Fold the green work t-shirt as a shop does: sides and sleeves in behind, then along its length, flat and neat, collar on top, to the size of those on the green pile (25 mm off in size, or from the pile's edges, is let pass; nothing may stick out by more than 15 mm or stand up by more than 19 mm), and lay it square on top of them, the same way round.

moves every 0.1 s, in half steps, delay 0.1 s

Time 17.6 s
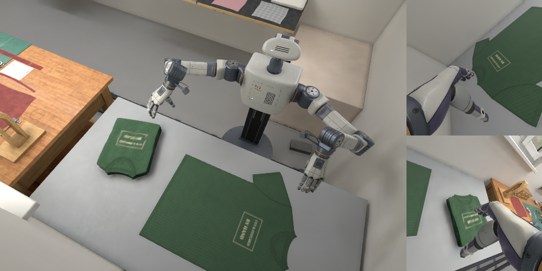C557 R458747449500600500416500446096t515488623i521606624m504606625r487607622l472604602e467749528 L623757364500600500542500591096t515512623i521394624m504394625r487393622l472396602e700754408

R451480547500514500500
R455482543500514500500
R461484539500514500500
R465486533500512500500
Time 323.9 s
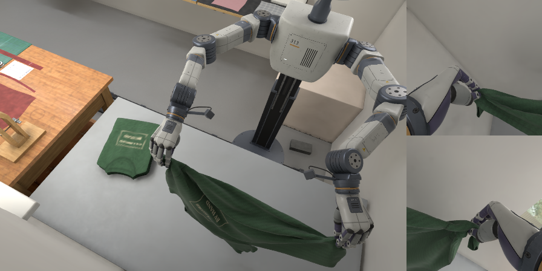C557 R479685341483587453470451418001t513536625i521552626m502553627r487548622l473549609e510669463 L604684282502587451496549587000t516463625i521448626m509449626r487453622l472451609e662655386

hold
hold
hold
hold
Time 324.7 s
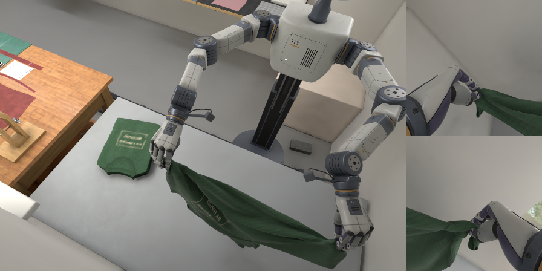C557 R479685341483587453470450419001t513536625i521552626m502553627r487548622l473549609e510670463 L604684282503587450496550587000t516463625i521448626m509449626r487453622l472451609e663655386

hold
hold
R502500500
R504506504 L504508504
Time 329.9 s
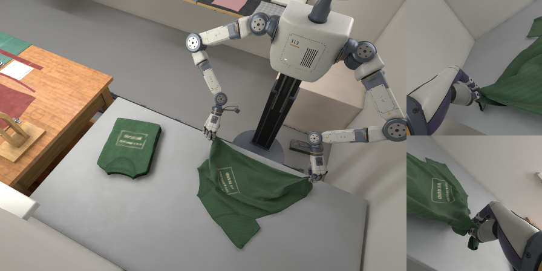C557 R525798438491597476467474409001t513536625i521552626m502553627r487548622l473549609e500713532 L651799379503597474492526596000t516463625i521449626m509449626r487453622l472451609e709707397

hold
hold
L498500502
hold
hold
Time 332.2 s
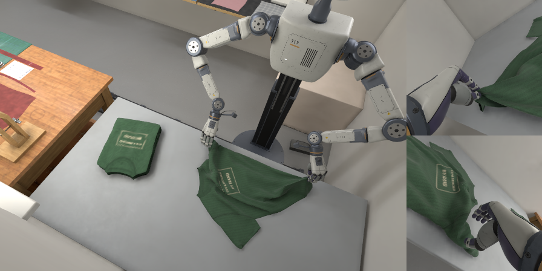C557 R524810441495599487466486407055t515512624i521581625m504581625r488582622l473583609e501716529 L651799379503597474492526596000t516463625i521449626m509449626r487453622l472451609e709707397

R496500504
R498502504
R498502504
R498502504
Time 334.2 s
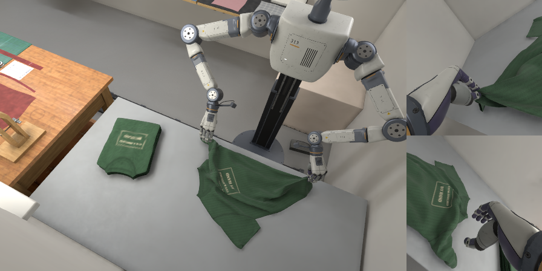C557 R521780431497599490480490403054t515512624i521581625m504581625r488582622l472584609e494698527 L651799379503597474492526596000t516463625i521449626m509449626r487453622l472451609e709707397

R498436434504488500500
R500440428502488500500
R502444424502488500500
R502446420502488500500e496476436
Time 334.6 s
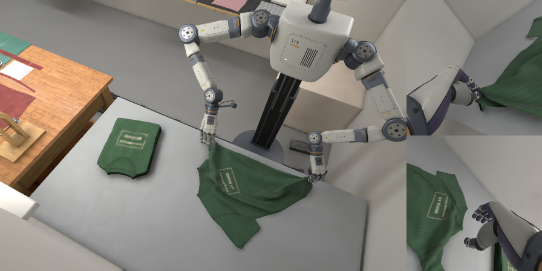C557 R521768417498600492488492401054t515512624i521581625m504581625r488582622l472584609e492694517 L651799379503597474492526596000t516463625i521449626m509449626r487453622l472451609e709707397

R502448418504486500500
R502454416504486500500
R504458414504488500500
R502466414502490500500
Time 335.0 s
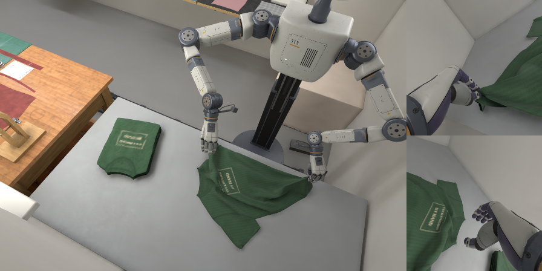C557 R522758400499600495498495400054t515512624i521581625m504581625r488582622l472584609e493690501 L651799379503597474492526596000t516463625i521449626m509449626r487453622l472451609e709707397

R501468412502488500500
R504472414502488500500
R504476416502488500500e528486421
R504482418502490500500
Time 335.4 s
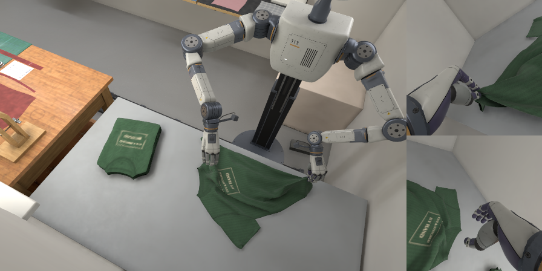C557 R522753383500600497506497400054t515512624i521581625m504581625r488582622l472584609e497688486 L651799379503597474492526596000t516463625i521449626m509449626r487453622l472451609e709707397

R502484420502490500500
R504488426502490500500
R502492428502490500500
R502496434502492500500
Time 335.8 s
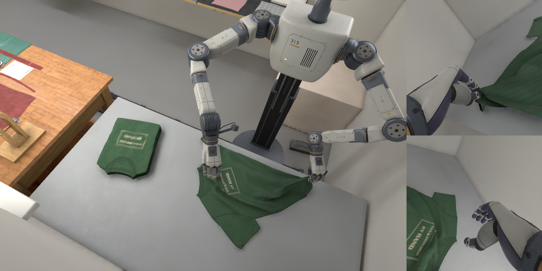C557 R523750367500600499514499401054t515512624i521581625m504581625r488582622l472584609e506688471 L651799379503597474492526596000t516463625i521449626m509449626r487453622l472451609e709707397

R502498440502494500500
R502500446500494500500
R503500454500494500500
R501500472
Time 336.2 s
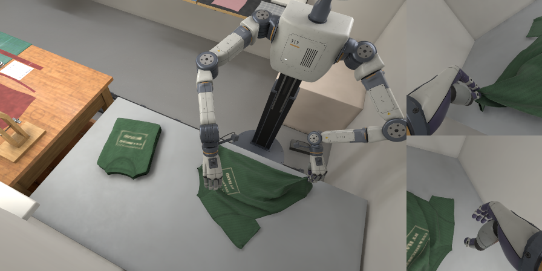C557 R523750356501600500518500402054t515512624i521581625m504581625r488582622l472584609e515690460 L651799379503597474492526596000t516463625i521449626m509449626r487453622l472451609e709707397

hold
hold
hold
hold
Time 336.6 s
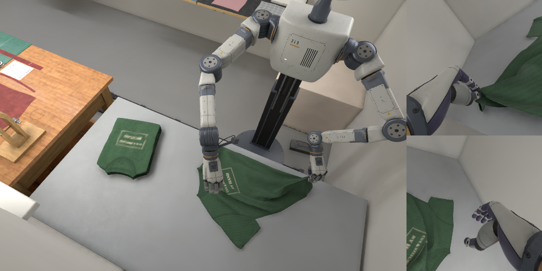C557 R523750354501600500519500402054t515512624i521581625m504581625r488582622l472584609e517690459 L651799379503597474492526596000t516463625i521448626m509449626r487453622l472451609e709707397

hold
hold
R500502500
R500506500 L500498500
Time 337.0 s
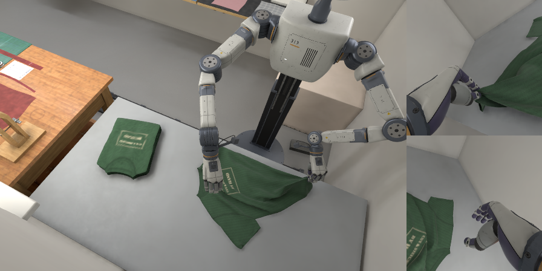C557 R523750354501600500519500402054t515512624i521581625m504581625r488582622l472584609e517690459 L651799379503597474492526596000t516463625i521448626m509449626r487453622l472451609e709707397

R500510500e500506498 Le506504500
R500514500e498510500 Le508508500
R500518500e498516500 Le510510500
R500520498e500520500 Le508510500
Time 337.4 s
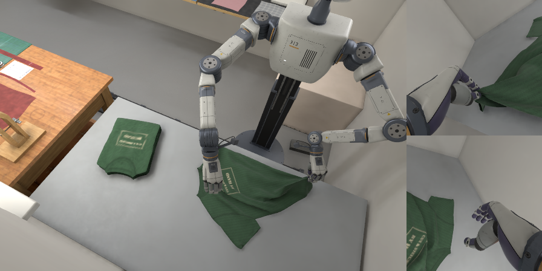C557 R523753354501600500519500402054t515512624i521581625m504581625r488582622l472584609e516692458 L651798379503597474492526596000t516463625i521448626m509449626r487453622l472451609e710708397

R500526500e500526500 Le510512500
R500528500e500530500 L500498500e512512500
R500532500e500532500 Le512514500
R500534500e500534500 Le512516500
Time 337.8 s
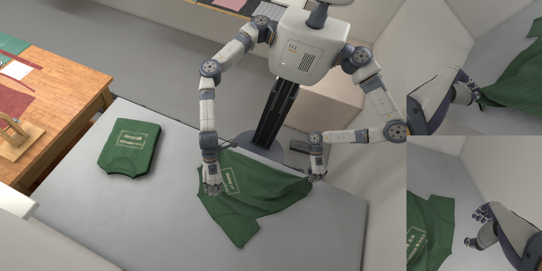C557 R523758354501600500519500402054t515512624i521581625m504581625r488582622l472584609e517698458 L651798379503597474492526596000t516463625i521448626m509449626r487453622l472451609e713711397

R500538500e500538500 Le514518500
R500540500e500540500 Le514520500
R500544500e500542500 Le516520500
R500542500e500544500 Le516522502
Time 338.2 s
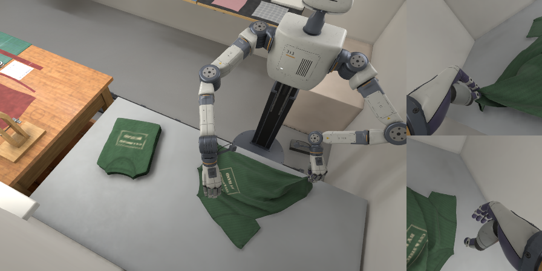C557 R523767354501600500519500402054t515512624i521581625m504581625r488582622l472584609e517706458 L651798379503597474492526596000t516463625i521448626m509449626r487453622l472451609e715715397

R500544500e500544500 Le516522502
R500548500e500546500 Le516522502
R500548500e500546500 Le516524504
R500548500e502548500 Le514524504
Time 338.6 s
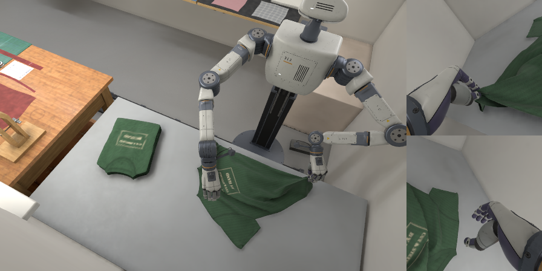C557 R523776354501600500519500402054t515512624i521581625m504581625r488582622l472584609e517715458 L651798379503597474492526596000t516463625i521448626m509449626r487453622l472451609e719720397

R500548500e502546500 Le514522504
R500546500e502544500 Le512522504
R500542500e500540500 Le512522504
R500538500e500538500 Le512522504
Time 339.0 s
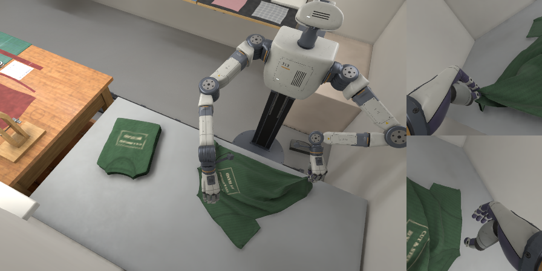C557 R523786354501600500519500402054t515512624i521581625m504581625r488582622l472584609e517724458 L651798379503597474492526596000t516463625i521448626m509449626r487453622l472451609e721724398

R500538500e500538500 Le510522504
R500538500e500538500 Le510520504
R500538500e500538500 Le510522504
R500538500e500538500 Le510522504
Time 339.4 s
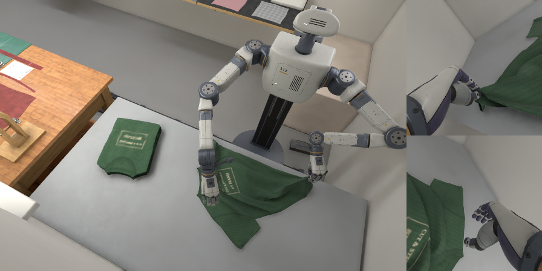C557 R523794354501600500519500402054t515512624i521581625m504581625r488582622l472584609e517732458 L651798379502597474492526596000t516463625i521448626m509449626r487453622l472451609e723729399

R500536500e500536500 Le510522504
R500536500e498536500 Le510522504
R500534500e498538500 L500502500e510526504
R500528500e496536500 Le508526504
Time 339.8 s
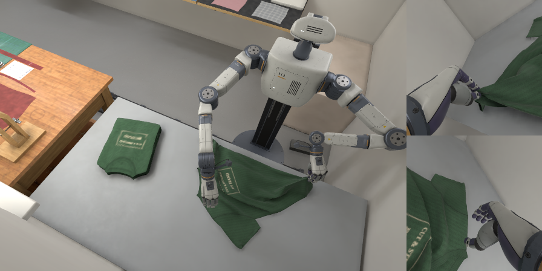C557 R523801354501600500519500402054t515512624i521581625m504581625r488582622l472584609e517740458 L651798379502597474492526596000t516463625i521448626m509449626r487453622l472451609e725733400

R500524500e498530500 Le508520504
R500522500e500524500 Le506514504
R500520500e500518500 Le504510502
R500518500e500514502
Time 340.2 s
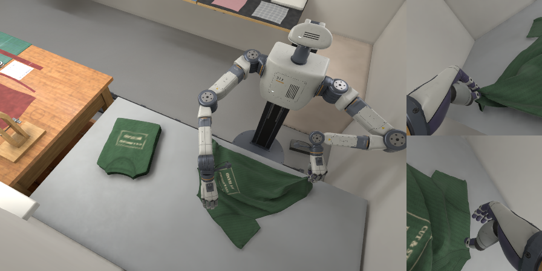C557 R523806354501600500519500402054t515512624i521581625m504581625r488582622l472584609e517745458 L651798379502597474492526596000t516463625i521448626m509449626r487453622l472451609e727737400

R500512500e500512500 L500502500
R500508500
hold
R500500500
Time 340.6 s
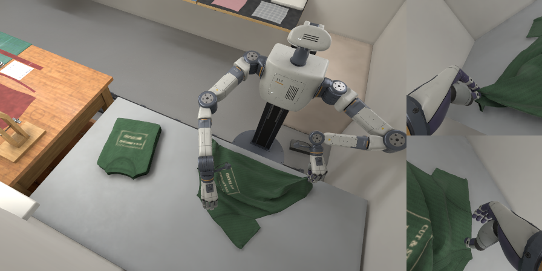C557 R523807354501600500519500402054t515512624i521581625m504581625r488582622l472584609e517747458 L651798379503597474492526596000t516463625i521448626m509449626r487453622l472451609e727737400

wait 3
R500502500
R500512500
R500526498500498502500
R500536496
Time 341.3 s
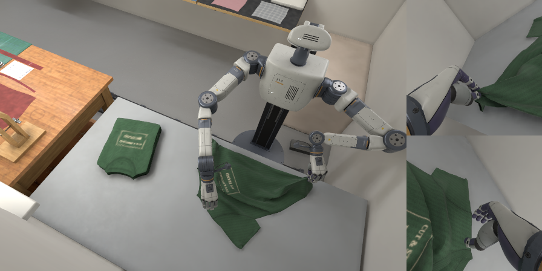C557 R523809354501600500519500402054t515512624i521581625m504581625r488582622l472584609e517748458 L651798379503597474492526596000t516463625i521448626m509449626r487453622l472451609e727737400

R498540496
R498538496
R500530498
R502518498
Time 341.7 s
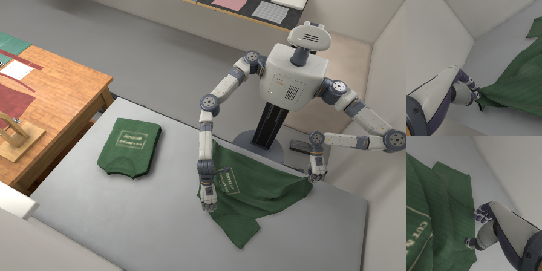C557 R523816353500600500519500402054t515512624i521581625m504581625r488582622l472584609e521752456 L651798379503597474492526596000t516463625i521448626m509449626r487453622l472451609e727737400

R498506500
hold
hold
hold
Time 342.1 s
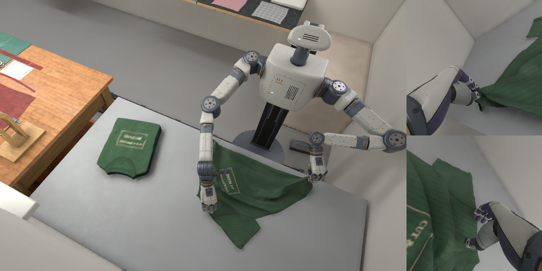C557 R523818353500600500519500402054t515512624i521581625m504581625r488582622l472584609e521753456 L651798379503597474492526596000t516463625i521448626m509449626r487453622l472451609e727737400

R500502500
R500506500
R500510500
R500510498
R502510498
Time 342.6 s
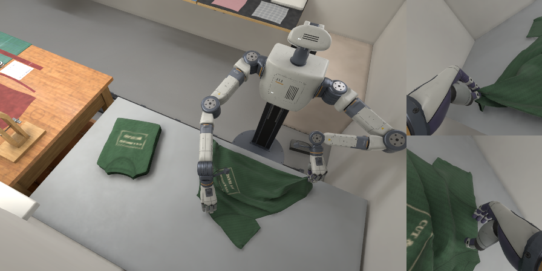C557 R523819353500600500519500402054t515512624i521581625m504581625r488582622l472584609e522753456 L651798379503597474492526596000t516463625i521448626m509449626r487453622l472451609e727737400

R502510500
R500510500
R500508500
R500508500
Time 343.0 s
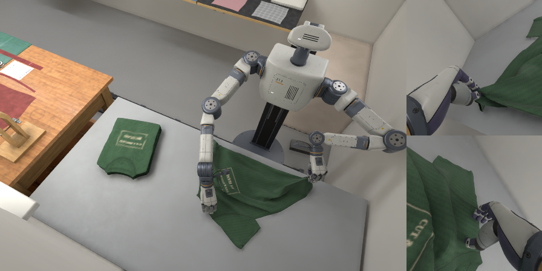C557 R523821353500600500519500402054t515512624i521581625m504581625r488582622l472584609e522755456 L651798379503597474492526596000t516463625i521448626m509449626r487453622l472451609e727737400

R500510500
R500510500500502502500
R500500500500500500500t500501500m499500500
hold
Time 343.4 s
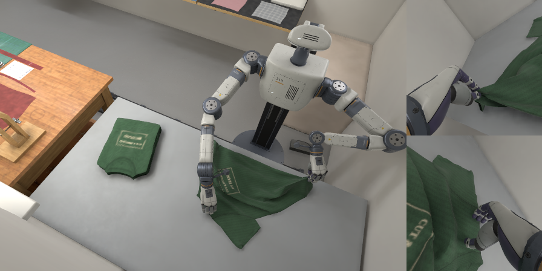C557 R523821353499600500519500402055t514511624i521581625m504581625r488582622l472584609e522755456 L651798379503597474492526596000t516463625i521448626m509449626r487453622l472451609e727737400

hold
hold
hold
hold
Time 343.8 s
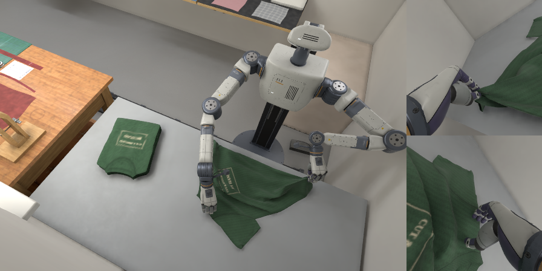C557 R523821353500600500519500402054t515512624i521581625m504581625r488582622l472584609e522755456 L651798379503597474492526596000t516463625i521448626m509449626r487453622l472451609e727737400

hold
R500504500
R500506500m501500500
hold
R500506500
R500508500t501501500i501501500
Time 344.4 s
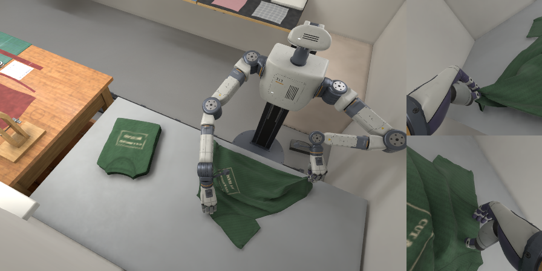C557 R523821353500600500519500402054t515512624i521582625m504581625r488582622l472584609e523755456 L651798379503597474492526596000t516463625i521448626m509449626r487453622l472451609e727737400

hold
Rm500501500
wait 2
Rt501506500i500495500m500496500r500495500l500495500
Rt500505500
Ri500495500m500495500r500495500
R500510500t500505500i500495500m500495500r500495500l500496500
Ri500495500r500495500l500495500
